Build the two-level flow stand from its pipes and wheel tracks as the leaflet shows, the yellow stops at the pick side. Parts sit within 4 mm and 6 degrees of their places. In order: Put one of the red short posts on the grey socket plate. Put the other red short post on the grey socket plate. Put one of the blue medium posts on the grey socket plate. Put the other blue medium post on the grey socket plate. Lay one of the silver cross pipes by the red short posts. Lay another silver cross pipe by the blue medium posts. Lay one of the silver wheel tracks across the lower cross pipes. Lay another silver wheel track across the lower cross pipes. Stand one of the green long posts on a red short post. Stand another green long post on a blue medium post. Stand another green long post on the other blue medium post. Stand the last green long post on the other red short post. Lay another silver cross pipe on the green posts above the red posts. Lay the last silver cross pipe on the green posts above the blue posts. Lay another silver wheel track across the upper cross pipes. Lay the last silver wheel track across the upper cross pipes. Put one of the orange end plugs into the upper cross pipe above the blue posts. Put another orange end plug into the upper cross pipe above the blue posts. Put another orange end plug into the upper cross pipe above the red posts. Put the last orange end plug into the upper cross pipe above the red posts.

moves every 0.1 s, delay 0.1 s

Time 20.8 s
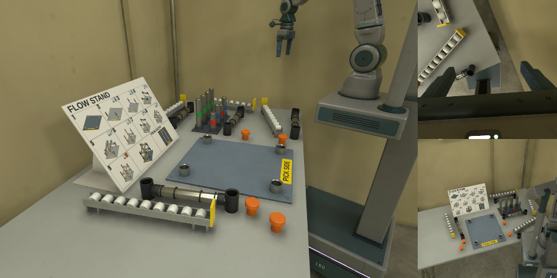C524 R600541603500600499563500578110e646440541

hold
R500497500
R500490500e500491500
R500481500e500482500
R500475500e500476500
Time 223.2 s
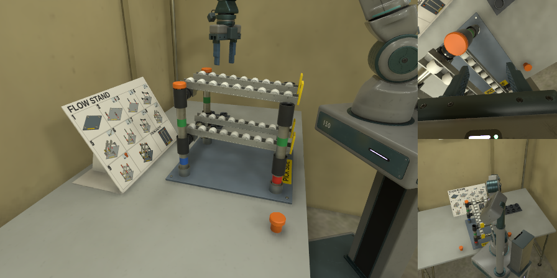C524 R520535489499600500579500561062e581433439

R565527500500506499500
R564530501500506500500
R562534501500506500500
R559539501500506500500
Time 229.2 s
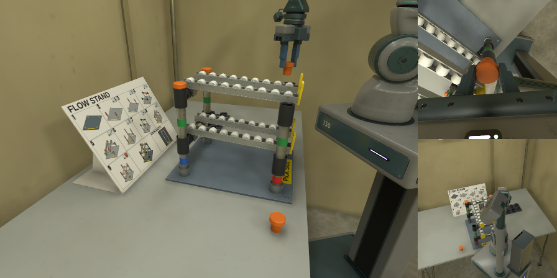C524 R566533470500600500589500545037e622423424

R505505492
R506510489
R505514491500500499500
R503517495
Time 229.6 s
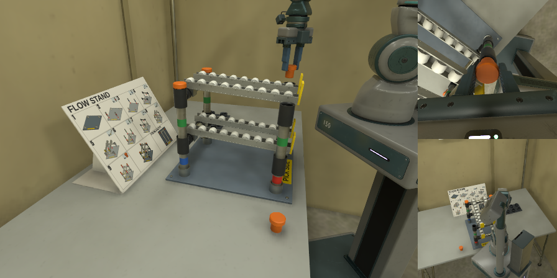C524 R568537466500600500589500545037e622423423

R501517498
R500518500
R500518500
R500516500
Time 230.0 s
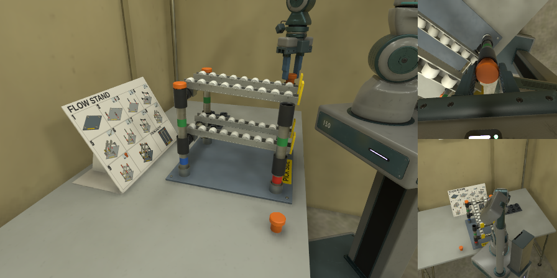C524 R569544466501600500589500545037e616423426

R501511500
R501506500
hold
hold
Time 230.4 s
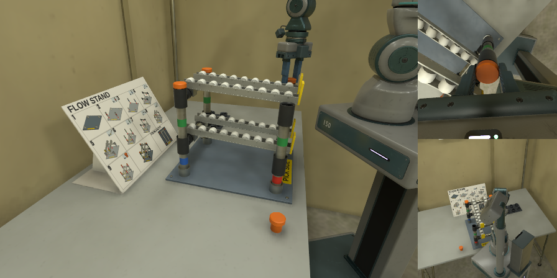C524 R569546466499600500589501545037e615423426

R501505500500500499525
hold
hold
hold
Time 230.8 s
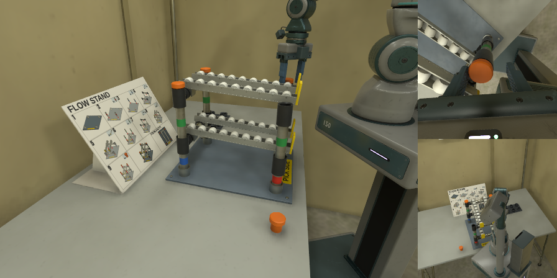C524 R569547466500600499589500545062e614423427

R500498500
R500492500
R499483500
R499469497500498500500
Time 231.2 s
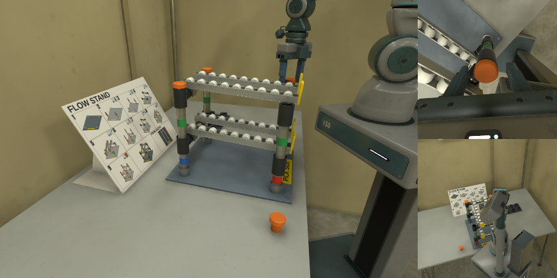C524 R569544466500600500589500545062e616423426

R498460491500495500500
R494460477500488500500
R489469462500480500500
R484484447500471500500
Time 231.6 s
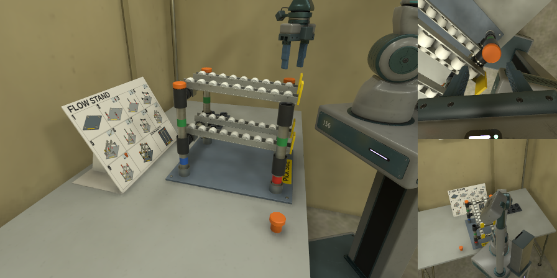C524 R566529457500600500581500559062e631423420

R481497437500466500500e509501495
R480508432500463499500
R480514431499463500500
R480517431499463500500
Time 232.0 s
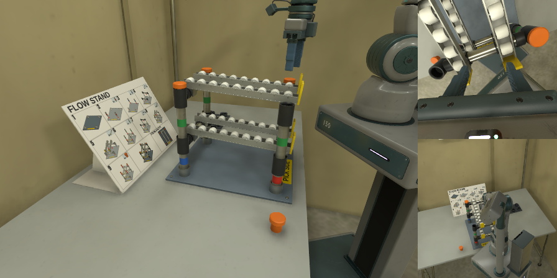C524 R558531432500600501544499590062e631423420

R480518432499463500500
R479518431499463500500
R480519431499463500500
R480521432499464500500
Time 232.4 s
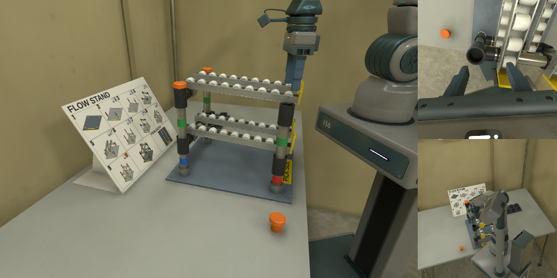C524 R550537405500600501495499600062e617423419

R481526434499465500500
R482535439499467500500
R484545446499471501500
R487556456499476501500
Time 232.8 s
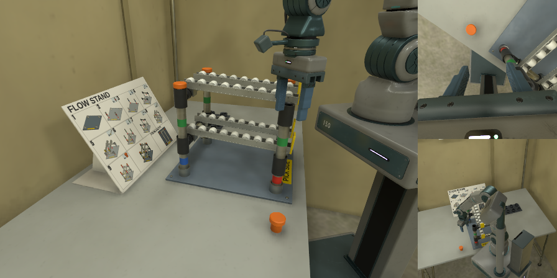C524 R543550381500600501452499587062e594427412

R490563465499481501500
R492569476500487500500
R495570484500491500500
R497567492
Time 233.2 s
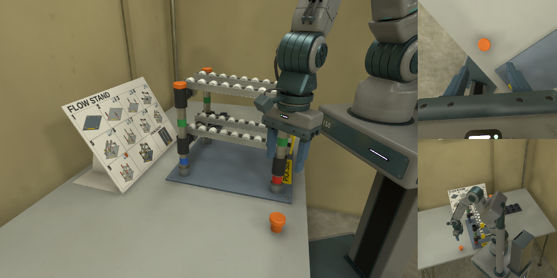C524 R540576370501600501435500576062e571440399

R498558497499498501500
R499543500
R500527501
R500513500
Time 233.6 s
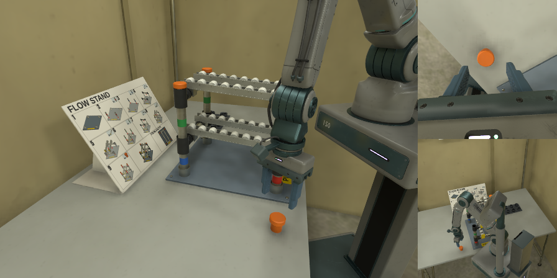C524 R540594369500600500433500574062e560452389

hold
hold
hold
R502506500
R503515500500500499500
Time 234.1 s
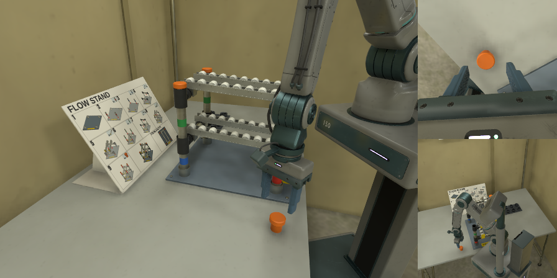C524 R540596369500600500433500574062e559453387

R503526499
R501533500
R501529500
R501520500
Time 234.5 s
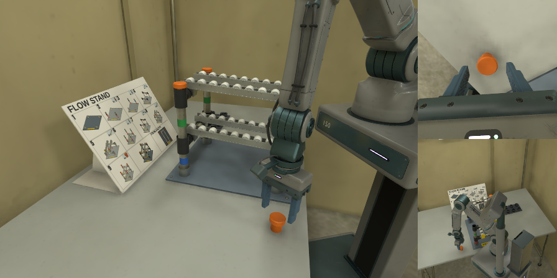C524 R541606369501600500433500575062e554463382

R500508500
R500503500
hold
R500500500500500500460
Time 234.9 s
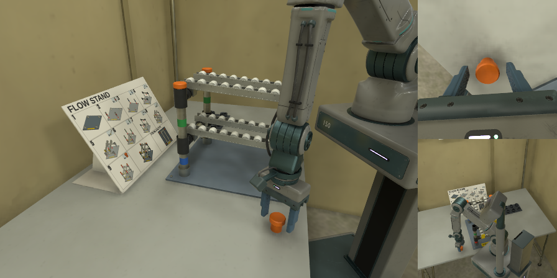C524 R541610369501600500433500575062e553465380

R500500501500500500460
R500500501500500500460
R500500500500500500490
R500499500500500500490
R500499500500500500490
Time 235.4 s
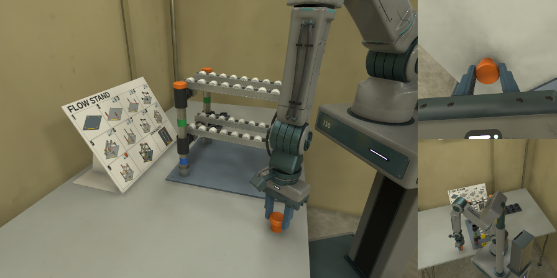C524 R541610369501600500433500575037e553464380

hold
R500500500
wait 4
R500494500
R500485500
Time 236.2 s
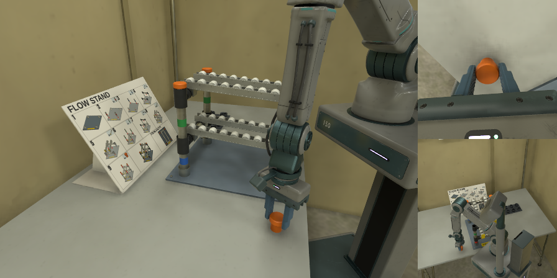C524 R541610369501600500433500575037e553464381

R500469500
R500456501
R500443502
R501436504
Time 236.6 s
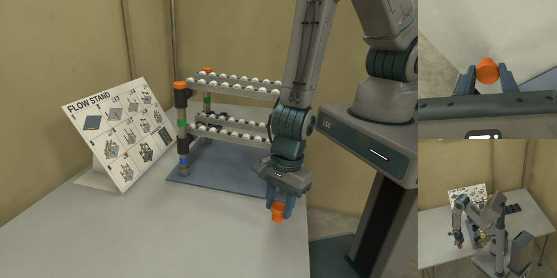C524 R541596369500600500433500574037e561451389

R502432507500501499500
R502432511500503499500
R502433517500504500500
R503435522500505500500
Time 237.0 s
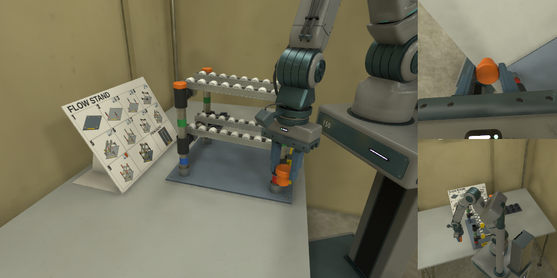C524 R541569372500600500435500576037e579434405

R504438530500506500500
R504443537500508499500
R505449545500509499500
R506456549500510500500
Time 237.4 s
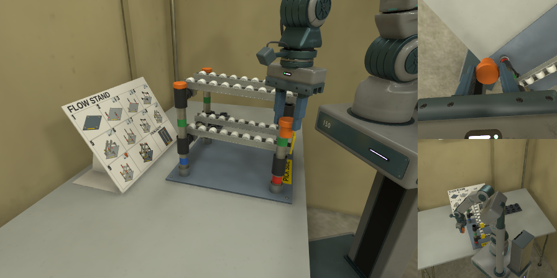C524 R543545385500600500442500582037e602425416

R506465546500510500500
R505475539501509500500
R502489527501506500500
R501499517501503500500
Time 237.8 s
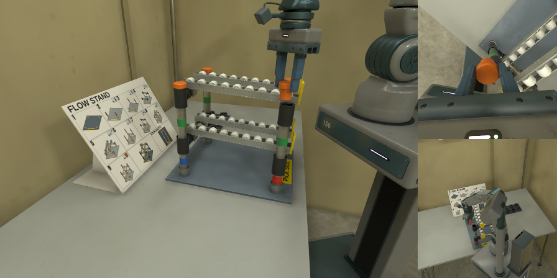C524 R545532402499600500453500588037e616423419

R500503508
hold
hold
hold
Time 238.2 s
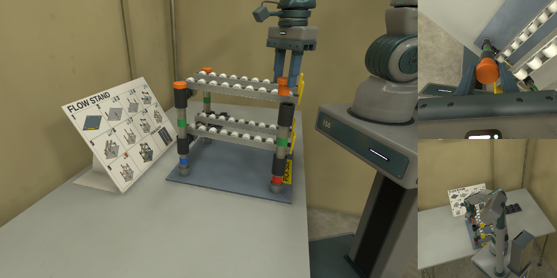C524 R545533405500600500454499589037e616423419

R505502501
R509505503500500499500
R511510504
R509514504
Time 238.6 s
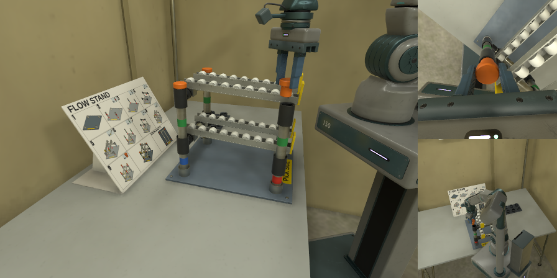C524 R548535406500600500454500589037e617423419

R505517503
R502518501
R500518500
R500518500
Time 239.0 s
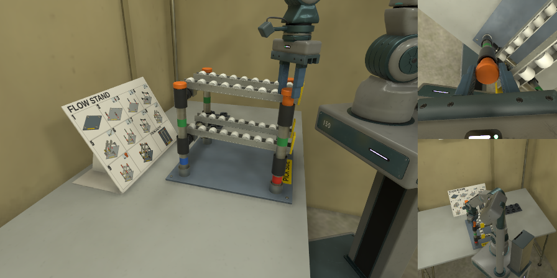C524 R549542406501600500454500589037e612423419

R500515500
R500511500
R500506500
hold
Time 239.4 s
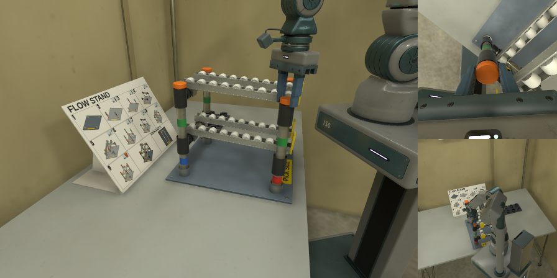C524 R549546406500600501454499589037e609423419

R500504500499500499500
hold
hold
R501504500499500499525
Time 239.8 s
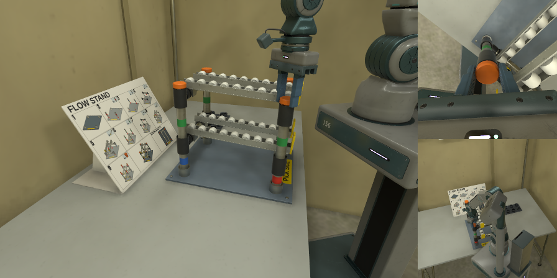C524 R549546406500600501454499589037e608424419

hold
hold
hold
hold
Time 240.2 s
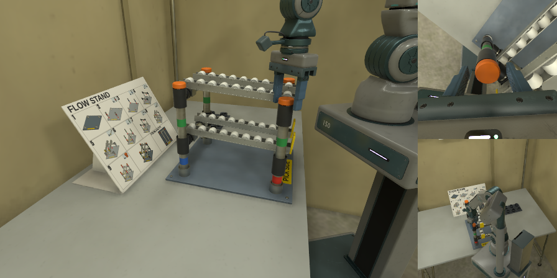C524 R549547406501600500454500589062e607424419

R500496499
R500490500
R500478500
R500466500
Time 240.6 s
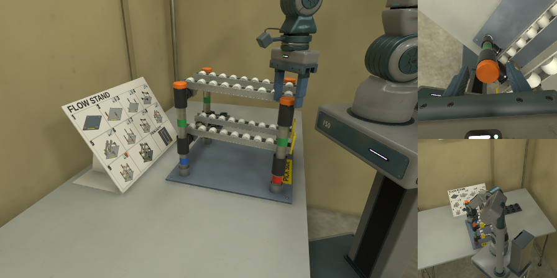C524 R549543406501600500454500589062e611423419

R501454500
R502446500500500500540
R510448502500500500540
R520457504500500500536
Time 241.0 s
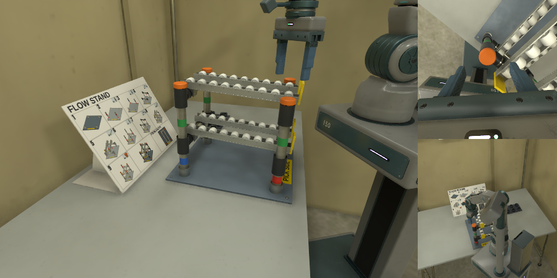C524 R550523407500600500454500589102e627423419

R531471507
R537483508
R533493507
R523497504
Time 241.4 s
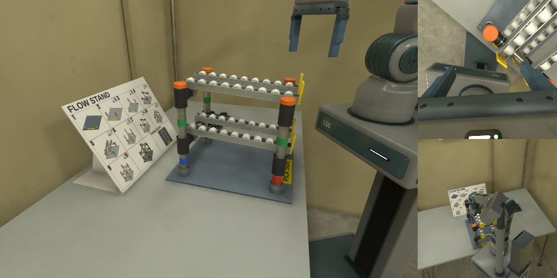C524 R563515409500600500454500589109e646426419

R511499502
R504500501
hold
hold
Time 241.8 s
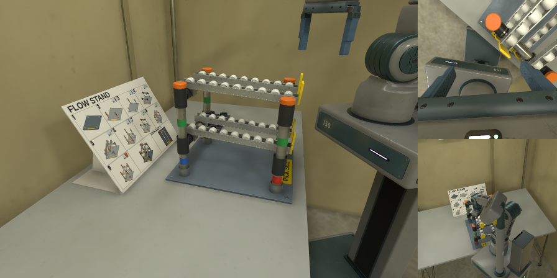C524 R566514410501600500454500589109e649427419

hold
hold
hold
hold
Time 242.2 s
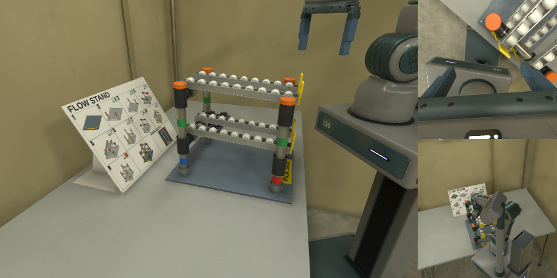C524 R566514410501600500454500589109e649427419

hold
hold
